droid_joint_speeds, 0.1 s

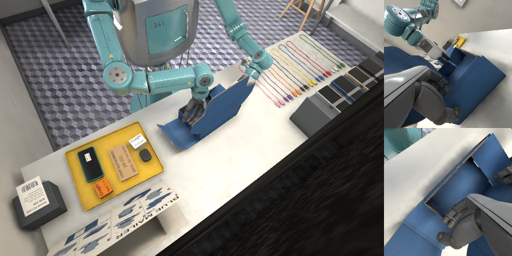R joints 76 18 -80 89 57 -97 -27, 494 -126 80, 16 -71 -68, 4 70 -72, 20, tips 15 29 124, 21 64 126, 4 64 126. L joints 33 22 -21 91 74 -73 -68, 511 105 57, 22 -28 -93, -6 95 -30, 39, tips 15 -22 124, 21 -76 125, 3 -76 125. Torso joints 264. Base. Camera 892 -429 890, -38 32 -87, 56 83 6

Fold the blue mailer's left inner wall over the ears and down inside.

[0.00, 0.00, 0.00, 0.00, 0.00, 0.00, 0.00, 0.58, 0.000, 0.000, 0.000, 0.000, 0.000, 0.000, 0.000, 0.000, 0.000, 0.02, 0.01, 0.00, 0.05, 0.00, -0.03, 0.06, 0.75, 0.000, 0.000, 0.000, 0.000, 0.000, 0.000, 0.000, 0.000, 0.000, 0.000, 0.000, 0.000, 0.00]
